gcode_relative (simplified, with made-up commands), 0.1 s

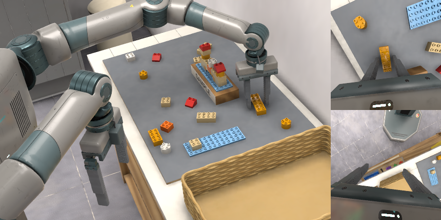R 494 -168 1039, 0 0 -100, 0 100 0, 128. L 725 502 767, 0 0 -100, -91 -42 0, 50. Base. Camera 967 -985 1931, -29 74 -61, 95 27 -13

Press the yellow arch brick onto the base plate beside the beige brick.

T2 G91 G1 X0.3 Y-0.4 Z-0.3 A0.1 B-0.2 C0.0 S10.5
